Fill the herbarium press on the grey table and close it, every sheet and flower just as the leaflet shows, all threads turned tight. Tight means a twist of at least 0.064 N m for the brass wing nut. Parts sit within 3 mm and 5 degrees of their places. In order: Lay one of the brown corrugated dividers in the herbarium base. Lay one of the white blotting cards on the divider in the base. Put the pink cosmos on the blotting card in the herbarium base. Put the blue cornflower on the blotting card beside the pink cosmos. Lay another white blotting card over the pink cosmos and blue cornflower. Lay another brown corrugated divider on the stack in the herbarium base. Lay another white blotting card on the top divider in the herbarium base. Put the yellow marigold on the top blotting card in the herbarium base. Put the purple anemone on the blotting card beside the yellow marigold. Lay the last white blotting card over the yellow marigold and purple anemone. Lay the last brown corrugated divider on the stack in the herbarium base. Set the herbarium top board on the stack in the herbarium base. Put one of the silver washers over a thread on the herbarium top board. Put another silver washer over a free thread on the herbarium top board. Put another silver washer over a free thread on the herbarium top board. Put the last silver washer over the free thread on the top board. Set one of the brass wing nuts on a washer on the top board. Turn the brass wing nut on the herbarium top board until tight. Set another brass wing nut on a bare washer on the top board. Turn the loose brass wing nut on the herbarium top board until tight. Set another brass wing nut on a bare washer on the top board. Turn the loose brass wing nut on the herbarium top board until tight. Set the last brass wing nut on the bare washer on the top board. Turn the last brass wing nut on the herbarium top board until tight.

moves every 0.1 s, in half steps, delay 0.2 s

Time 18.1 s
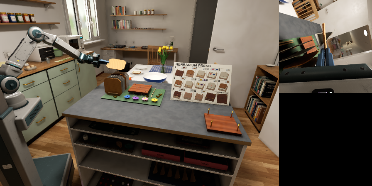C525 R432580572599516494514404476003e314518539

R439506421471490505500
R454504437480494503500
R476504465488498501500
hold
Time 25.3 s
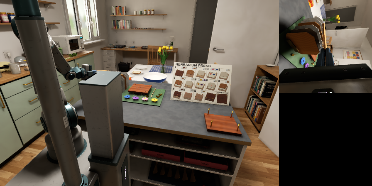C525 R433586522566522572515402516003e389508420

R631522441498542501500
R629520439498538501500
R627520439500536500500e524510535
R625520440500534500500
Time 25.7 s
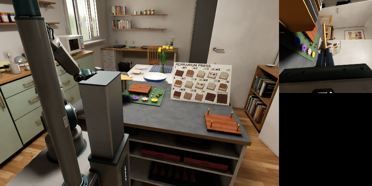C525 R460590509583523550520403512003e392510426

R626520441498534501500
R625520443498532501500
R624518441500530500500
R624520441500528500500
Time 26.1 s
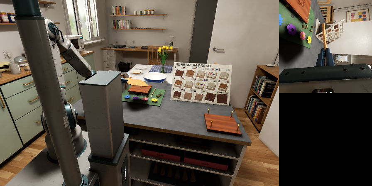C525 R486594497593524529523403507003e398513435

R624520441498528501500
R622520442498526501500
R622520442500524500500e562532545
R622518442502522499500
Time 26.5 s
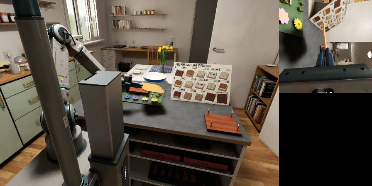C525 R512598485597524510524403503003e406519445

R622518442502522499500
R622520442500520500500
R622520442499518498500
R623518444499518498500
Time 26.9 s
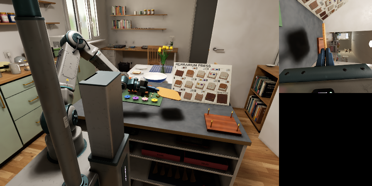C525 R537602473597524494523403499003e421528454

R622518445500516497500
R620520446500512497500e594548514
R622520445500510497500
R622518445500510497500
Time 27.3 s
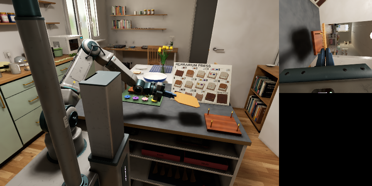C525 R559606463596522484522402497003e433536459

R621518448500508497500
R620518449500506497500
R618518450499506498500
R603514457499504498500e585548473
